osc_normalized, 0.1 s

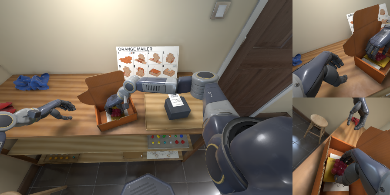R 522 1 849, 0 0 -100, 33 94 0, 50, tips 15 15 124, 21 78 125, 4 80 125, -13 81 122, -27 75 109. L 551 215 918, 1 -44 -90, -93 33 -17, 33, tips 15 -23 124, 21 -70 125, 4 -70 126, -12 -71 122, -27 -73 109. Base. Head -21 49. Camera 107 -27 1414, 61 -24 -75, -36 -93 0

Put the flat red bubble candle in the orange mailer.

[-0.001, 0.000, -0.008, 0.000, 0.000, 0.000, 0.27, 0.000, 0.000, 0.000, 0.000, 0.000, 0.000, 0.000, 0.000, 0.000, 0.000, 0.000, 0.000, 0.000, 0.000, 0.000, 0.000, 0.000, 0.000, 0.000, 0.000, 0.000, 0.33, 0.000, 0.000, 0.000, 0.000, 0.000, 0.000, 0.000, 0.000, 0.000, 0.000, 0.000, 0.000, 0.000, 0.000, 0.000, 0.000, 0.000, 0.000, 0.000, 0.000]
